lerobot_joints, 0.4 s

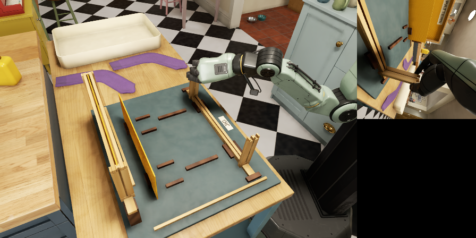R joints 2 -2 128 -25 -60 -48, 599 -140 142, 37 -80 -47, 92 39 5, 17, tips 19 32 149, 21 82 150, 8 54 76, -13 45 71. Torso joints 605. Base. Camera 695 577 658, -3 -68 -73, -100 4 1
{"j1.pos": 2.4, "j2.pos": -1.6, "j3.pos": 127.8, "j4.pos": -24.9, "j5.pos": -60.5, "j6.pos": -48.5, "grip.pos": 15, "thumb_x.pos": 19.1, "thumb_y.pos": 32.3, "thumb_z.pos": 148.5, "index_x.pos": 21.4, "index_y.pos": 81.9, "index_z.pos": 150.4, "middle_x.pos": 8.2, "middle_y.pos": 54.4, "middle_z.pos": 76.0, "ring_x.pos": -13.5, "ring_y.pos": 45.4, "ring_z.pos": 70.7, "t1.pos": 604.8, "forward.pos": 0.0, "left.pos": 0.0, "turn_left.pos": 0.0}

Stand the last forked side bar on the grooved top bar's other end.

{"j1.pos": 2.5, "j2.pos": -1.6, "j3.pos": 127.7, "j4.pos": -24.9, "j5.pos": -60.5, "j6.pos": -48.5, "grip.pos": 18, "thumb_x.pos": 20.0, "thumb_y.pos": 29.4, "thumb_z.pos": 148.4, "index_x.pos": 21.9, "index_y.pos": 84.9, "index_z.pos": 150.3, "middle_x.pos": 8.2, "middle_y.pos": 54.5, "middle_z.pos": 76.0, "ring_x.pos": -13.5, "ring_y.pos": 45.5, "ring_z.pos": 70.2, "t1.pos": 604.8, "forward.pos": -0.2, "left.pos": 0.0, "turn_left.pos": 0.0}
